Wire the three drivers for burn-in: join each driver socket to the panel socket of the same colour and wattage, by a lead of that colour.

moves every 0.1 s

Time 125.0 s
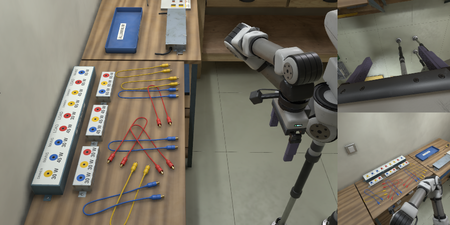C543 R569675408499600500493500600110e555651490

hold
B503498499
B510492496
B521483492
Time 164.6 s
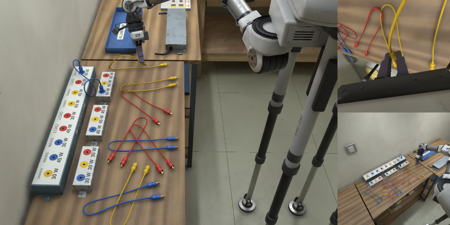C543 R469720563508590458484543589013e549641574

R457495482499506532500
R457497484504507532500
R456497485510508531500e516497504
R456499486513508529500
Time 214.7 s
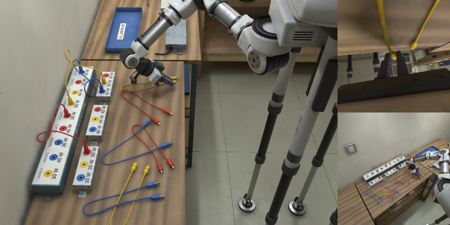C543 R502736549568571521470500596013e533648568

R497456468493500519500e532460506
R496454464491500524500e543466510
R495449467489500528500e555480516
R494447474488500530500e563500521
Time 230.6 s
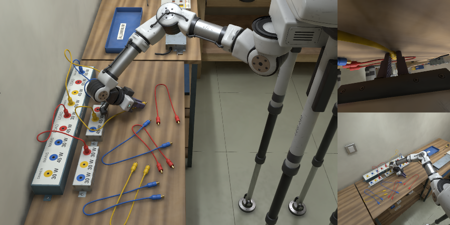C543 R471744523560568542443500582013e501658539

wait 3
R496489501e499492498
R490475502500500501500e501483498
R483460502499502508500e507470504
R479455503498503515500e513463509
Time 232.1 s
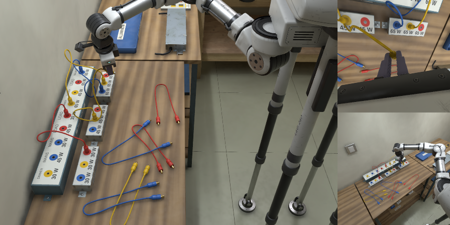C543 R441703526495597524473476593013e521638556

R448489505489509529500e510511513
R446497506489508529500e507517512
R445508506488508529500e504526512
R447519506487507528500e504534513
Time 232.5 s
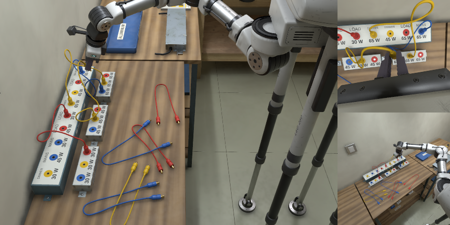C543 R420700529459590513494483598013e524644561

R456533504487506526500
R467543502488505523500
R479546500492503515500
R488541500496501507500e499529501
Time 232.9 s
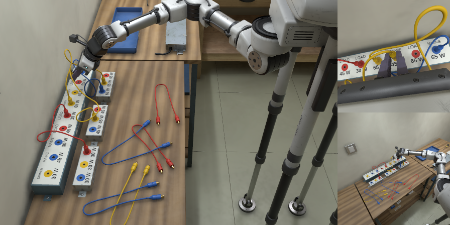C543 R405714530434575503504499600013e525661565

R495526500
R499510499500500501500
hold
R501501500
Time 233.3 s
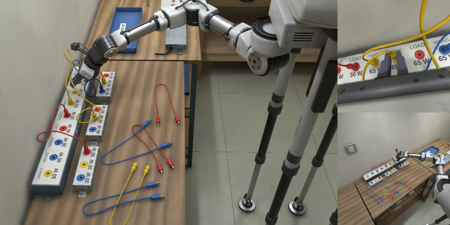C543 R404720530432573503504500600013e525665565

hold
hold
hold
R500506500
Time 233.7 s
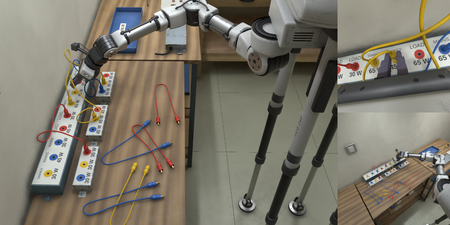C543 R404721530432574503504500600013e525665565

R500511501
R500513501
R500509501
R500507500
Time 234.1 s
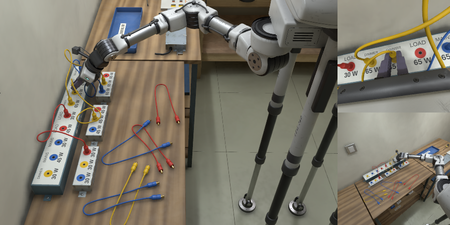C543 R404725531432574503504500600013e525668565

R500506500
R500506500
R500506500
hold
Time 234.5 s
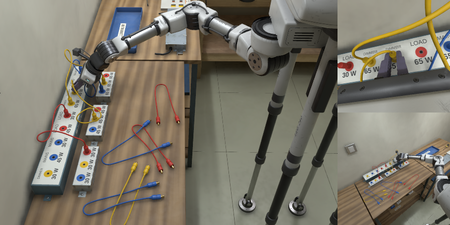C543 R404727531432573503504500600013e525669565

hold
hold
R500507501
R500510500
R500512500
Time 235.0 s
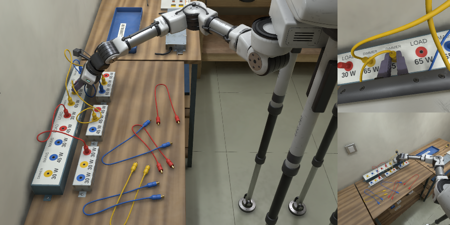C543 R404727531432573503504500600013e525670565

R500514500
R499516500e498502498
R500516500
R500519500
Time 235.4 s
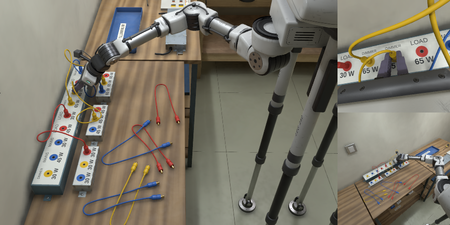C543 R404728531431572503504499600013e525670565

R500522500499500497500
hold
R500521500
R500516500
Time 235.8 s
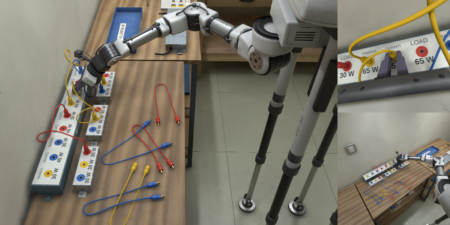C543 R404728531430571503504500600013e525671565

R500510500
R500504500
R500500500
hold
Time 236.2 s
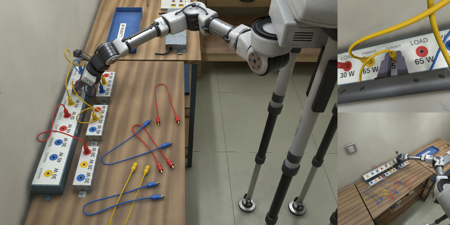C543 R404728531432573502504500600013e525670565

R500500500
hold
hold
R500500500500500500515
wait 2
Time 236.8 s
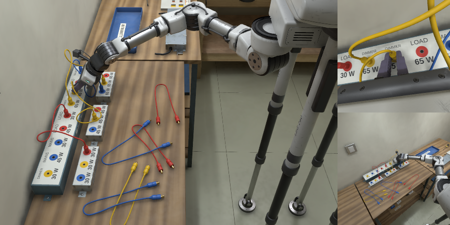C543 R404728531432574502504500600013e525670565

hold
hold
hold
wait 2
R510489500
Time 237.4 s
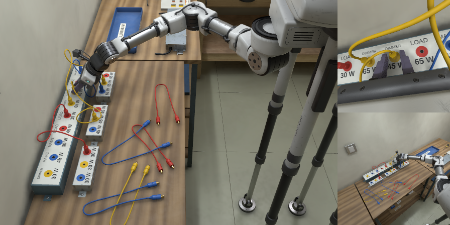C543 R404728531432574502504500600028e525670565

R520477500e516483512
R530465500e524476516
R536460499e529472517
R541455499e532470516
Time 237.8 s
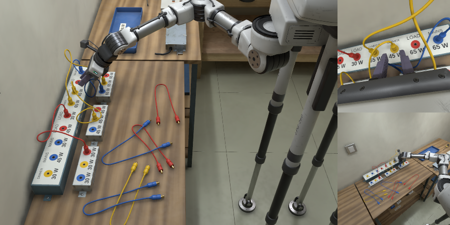C543 R415716530432573502504500600028e533661570

R544451499499501499500e536469515
R545450497494503497500e535471512
R545455494488506494500e534476510
R543469490481509490500e530487509
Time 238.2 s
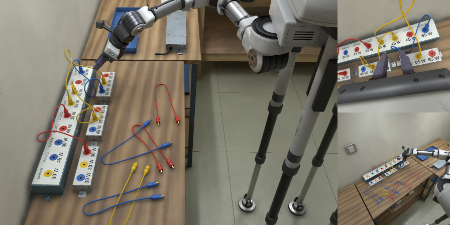C543 R433697529435576500508507599028e548650576

R540485486477512487500e523500508
R538501484474514485500e518508507
R536511484474515484500
R533517486475515483500
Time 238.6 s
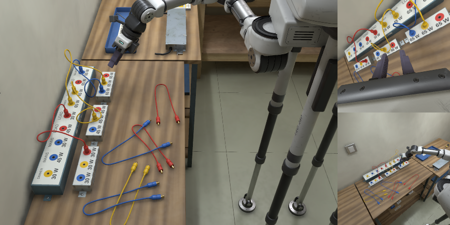C543 R448695523448584484530536589028e556652578

R531519486476515482500
R530519487477515480500
R530518487478515480500e509517503
R530518488480515479500e510515503
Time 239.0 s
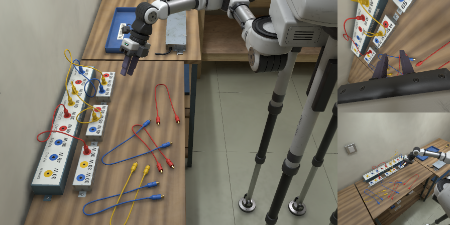C543 R461703518465587465558550565028e561660580

R529518487481515478500e510515503
R528519488482515477500e507516503
R528522488482515476500e507518501
R527524489483514476500e508519501
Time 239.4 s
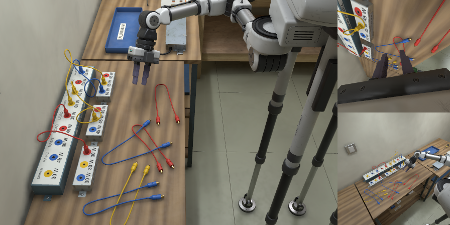C543 R472711512482583448583541537028e564666581

R526526489484514475500
R525531490486513474500
R523535490487512474500
R521538491489510478500
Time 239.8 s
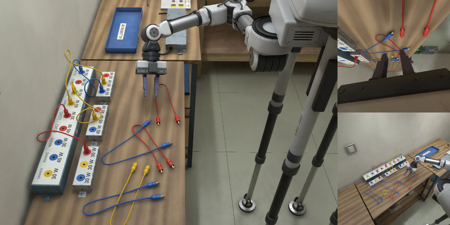C543 R482723508499574432598514513028e567675581

R518537492492507484500e505520498
R512525496496503492500
R505510499499501497500
hold
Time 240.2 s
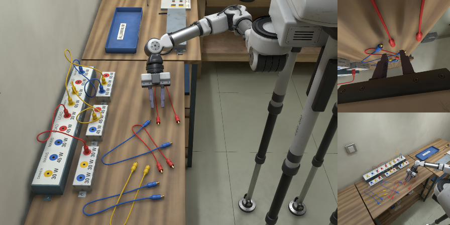C543 R487733506505568427600500506028e568681580

hold
R500508492
R500516485500501500500
R501521485
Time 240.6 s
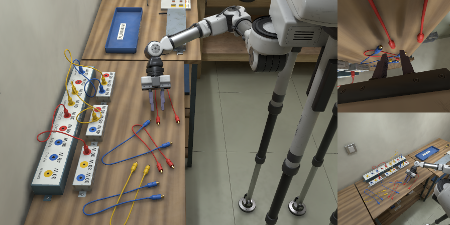C543 R487736503504568427600500506028e567683580

R501519490
R500517494
R500514496
R500508499
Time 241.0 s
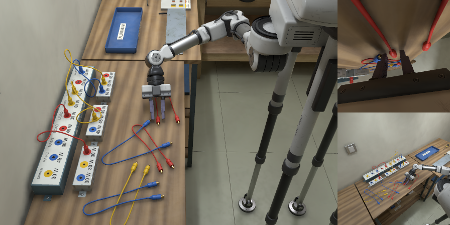C543 R487743500504568427600500505028e566687579

hold
hold
R500501500501500500471
hold
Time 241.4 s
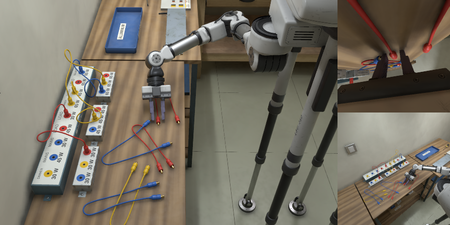C543 R487744500504568427600500505028e566687579

hold
hold
hold
hold
hold
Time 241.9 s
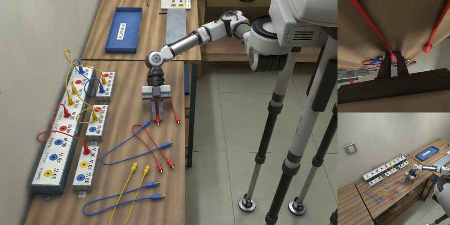C543 R487744500503568427600500505013e566687579

hold
R500488505
R499475511501500501500
R496466522504498506500e508475506
R494466532508496511500
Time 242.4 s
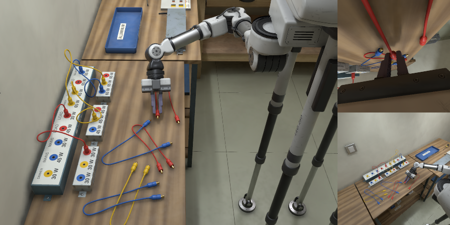C543 R487736504502570429600503506013e568682580

R491470543514494516500
R489475548518492519500
R489481550520490520500e517473503
R489485549520489520500e518474502
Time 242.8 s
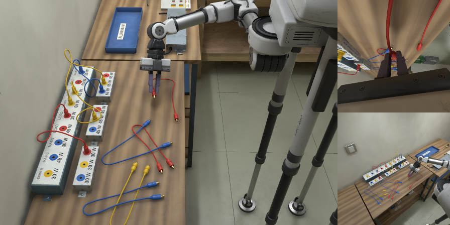C543 R483725523490584446595524520013e574670582

R488488547521489519500
R485489545522488518500
R481490542523488517500
R477490540524488516500
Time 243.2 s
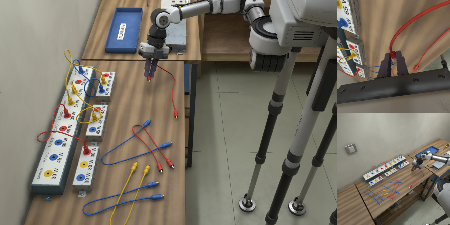C543 R477720541475592470582537544013e579662582

R471492536524488515500e494482499
R465493532525488515500
R460496526525488514500
R456497521526489512500
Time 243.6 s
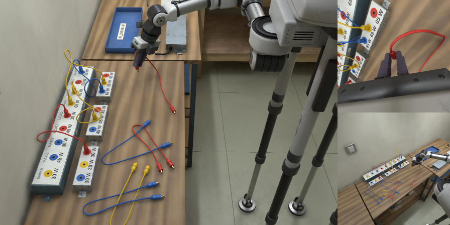C543 R464717555459591497565532569013e574657582

R451499517527489511500e463489495
R448501513527489510500e459489493
R446506511525490509500e455498491
R448511510523492507500e456505490
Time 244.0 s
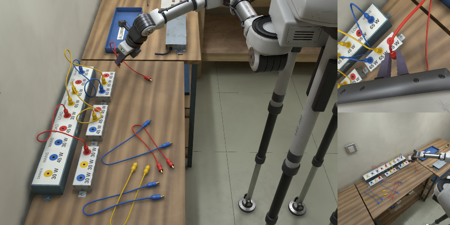C543 R444717561446581521550510586013e559653579

R458519507515495505500e463513491
R471523504507498502500
R486518502502500501500
hold
